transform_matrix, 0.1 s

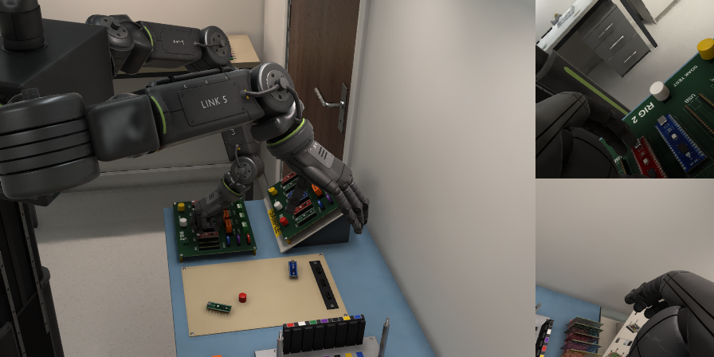R 560 -100 502, 0 0 -100, 100 0 0, 81, tips 13 -10 103, 18 89 104, 3 90 105, -11 90 102, -24 88 86. L 218 381 56, 0 0 -100, 90 43 0, 26, tips 13 -20 105, 20 -58 105, 6 -58 106, -8 -34 56, -18 -33 50. Base. Camera 640 -829 1020, -19 82 -54, 97 24 3
right matrix: 0.001 1.000 -0.003 0.560 1.000 -0.001 -0.002 -0.100 -0.002 -0.003 -1.000 0.502; gripper: 0.081; thumb: 0.013 -0.010 0.103; index: 0.018 0.089 0.104; middle: 0.003 0.090 0.105; ring: -0.011 0.090 0.102; little: -0.024 0.088 0.086
left matrix: -0.426 0.905 -0.002 0.218 0.905 0.426 0.001 0.381 0.002 -0.001 -1.000 0.056; gripper: 0.026; thumb: 0.013 -0.020 0.105; index: 0.020 -0.058 0.105; middle: 0.006 -0.058 0.106; ring: -0.008 -0.034 0.056; little: -0.018 -0.033 0.050
base: 0.000 0.000 0.000

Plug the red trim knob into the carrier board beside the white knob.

right matrix: 0.001 1.000 -0.002 0.560 1.000 -0.001 -0.001 -0.100 -0.001 -0.002 -1.000 0.502
left matrix: -0.619 0.786 -0.002 0.245 0.786 0.619 0.001 0.347 0.002 -0.002 -1.000 0.074; gripper: 0.036; thumb: 0.013 -0.016 0.104; index: 0.020 -0.063 0.105; middle: 0.006 -0.063 0.105; little: -0.017 -0.033 0.050
